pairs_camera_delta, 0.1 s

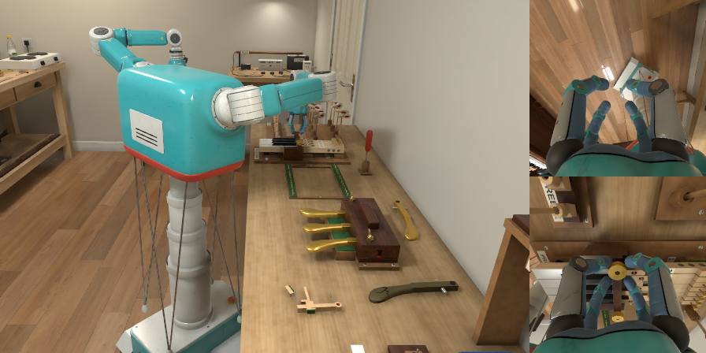R 135 -194 1698, -2 91 42, 71 31 -63, 31, tips 0 -22 123, 23 0 124, 0 22 123, -22 0 123. L -388 -400 1826, -2 91 42, 87 -20 46, 36, tips 0 25 123, 25 0 123, 0 -24 123, -25 0 123. Base. Camera 1460, 2 -91 -41

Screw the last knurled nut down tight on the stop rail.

R: position x=+0 y=+0 z=+0 rotation rx=+0.6 ry=-26.0 rz=-11.6 grip=-1 thumb thumb_x=+0 thumb_y=+1 thumb_z=+0 index index_x=+0 index_y=+0 index_z=+0 middle middle_x=+0 middle_y=+0 middle_z=+0 ring ring_x=-1 ring_y=+0 ring_z=+0 | L: grip=+1 thumb thumb_x=+0 thumb_y=+0 thumb_z=+0 index index_x=+0 index_y=+0 index_z=+0 middle middle_x=+0 middle_y=+0 middle_z=+0 ring ring_x=+0 ring_y=+0 ring_z=+0
